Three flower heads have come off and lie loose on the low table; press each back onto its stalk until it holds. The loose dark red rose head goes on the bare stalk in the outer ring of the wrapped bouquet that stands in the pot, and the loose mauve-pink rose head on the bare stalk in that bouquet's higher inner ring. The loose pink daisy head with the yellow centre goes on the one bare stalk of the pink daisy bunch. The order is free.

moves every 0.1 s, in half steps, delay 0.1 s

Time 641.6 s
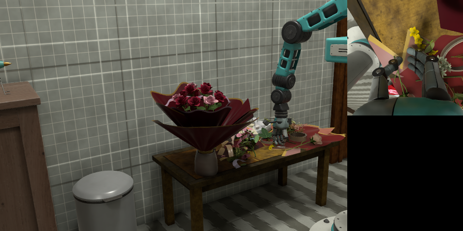C515 R621639632500599488478511597008t500487622i519511623m500511623r481511623

R514498508490538497500
R512502508490536497500
R510504507490532499500
R505506504492528500500
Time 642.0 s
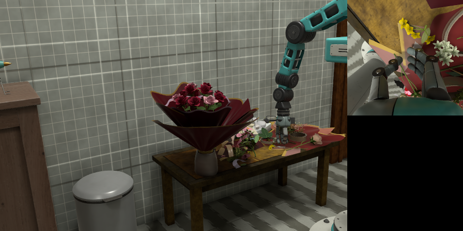C515 R624638634497598481507519598008t500487622i519511623m500511623r481511623

R503506503494522498500
R502504501496512499500
R500502500
hold
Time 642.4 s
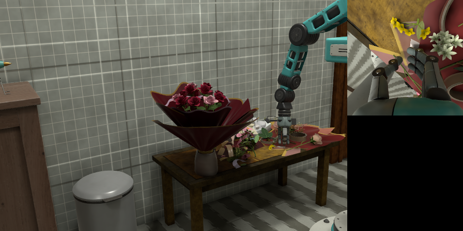C515 R625639634494597477523524594008t500487622i519511623m500511623r481511623

hold
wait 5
R506478502t500497500i500503500m500503500r500503500
R512456503502498501500t500493500i500507500m500507500r500507500
R522448504504492499500t500490500i500510500m500510500r500510500
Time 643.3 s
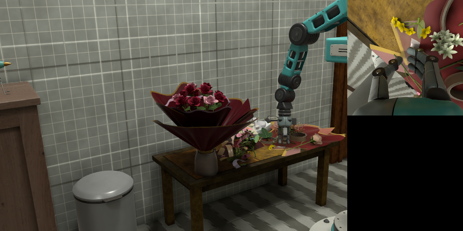C515 R625638634494597477523524594009t500487622i519511623m500511623r481511623

R532452503507486496500t500488500i500512500m500512500r500512500
R543458504510480495500t500487500i500512500m500512500r500512500
R553466503512476495500t500487500i500512500m500513500r500512500
R562474503512472495500t500487500i500512500m500513500r500512500
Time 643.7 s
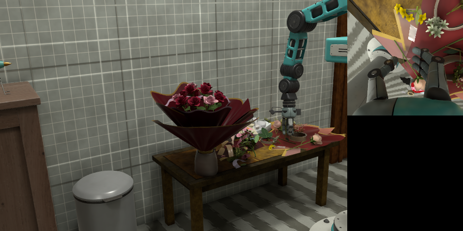C515 R632627635498598482513518597031t500476622i519523623m500523623r481523623

R565482504512470495500t500487500i500513500m500513500r500513500
R567488505514470494500t500487500i500513500m500513500r500513500
R565492504516470494500t500489500i500511500m500510500r500511500
R557496506514472496500t500492500
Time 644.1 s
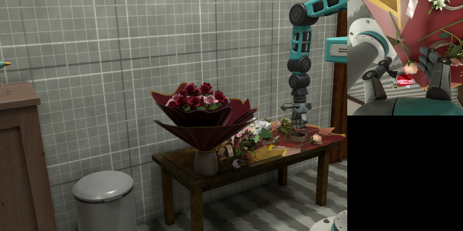C515 R647623637504600492492508599059t500463622i519537624m500537624r481537623

R551502504514472496500
R540508505512474495500
R534512506512478495500
R526516503509484496500
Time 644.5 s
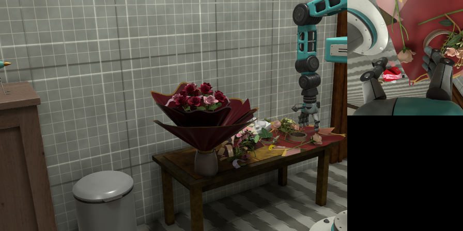C515 R658623638508600504471499596072t500456622i519543624m500543624r481544623

R520520504505488497500
R511524505502494499500
R506524502
R504514501
